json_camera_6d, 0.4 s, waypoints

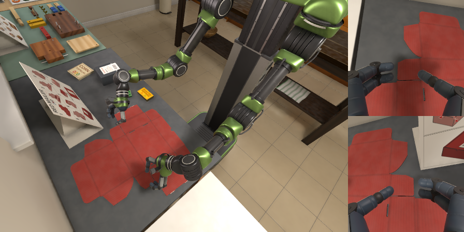R -323 28 935, -45 82 34, -65 -57 50, 45, tips 0 -32 129, 12 30 130, -12 30 130. L -110 275 774, -62 63 47, -50 -77 38, 44, tips 0 31 130, 12 -30 131, -12 -30 131. Base. Camera 864, 8 -59 -80
{"right": {"position": [-0.323, 0.028, 0.935], "rotation": [-0.607, -0.001, -0.795, -0.653, -0.569, 0.499], "gripper": 0.045, "thumb": [0.000, -0.032, 0.129], "index": [0.012, 0.030, 0.130], "middle": [-0.012, 0.030, 0.130]}, "left": {"position": [-0.110, 0.275, 0.774], "rotation": [-0.605, -0.001, -0.796, -0.503, -0.774, 0.384], "gripper": 0.044, "thumb": [0.000, 0.031, 0.130], "index": [0.012, -0.030, 0.131], "middle": [-0.012, -0.030, 0.131]}, "base": [0.000, 0.000, 0.000]}

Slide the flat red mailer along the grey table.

{"right": {"position": [-0.325, 0.062, 0.976], "rotation": [-0.604, 0.001, -0.797, -0.652, -0.575, 0.494], "gripper": 0.045, "thumb": [0.000, -0.032, 0.129], "index": [0.012, 0.030, 0.130], "middle": [-0.012, 0.030, 0.130]}, "left": {"position": [-0.114, 0.305, 0.818], "rotation": [-0.607, -0.001, -0.794, -0.501, -0.776, 0.384], "gripper": 0.044, "thumb": [0.000, 0.031, 0.130], "index": [0.012, -0.030, 0.131], "middle": [-0.012, -0.030, 0.131]}, "base": [0.000, 0.000, 0.000]}
